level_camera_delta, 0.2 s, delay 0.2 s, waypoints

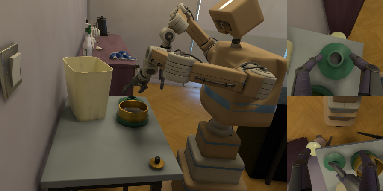R 127 362 1075, 0 100 0, -1 0 -100, 126, tips 0 -74 146, 0 74 147. L -14 434 1071, -30 79 54, 88 1 48, 71, tips 0 47 146, 0 -41 147. Base. Camera 503, 4 38 92, 99 -10 0

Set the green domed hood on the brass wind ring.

R500500499500500500500 L501505499500500500499t500497500i500498500 B500500500
